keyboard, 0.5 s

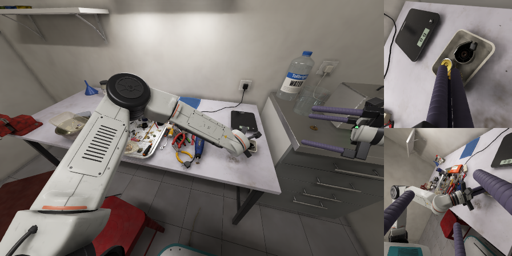R 390 261 327, -74 24 62, 66 13 74, 116. L 270 519 485, 44 64 63, 53 38 -76, 9. Camera 1314, 0 65 76, 100 0 0

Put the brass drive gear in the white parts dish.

L> d1 f15 w1 x4
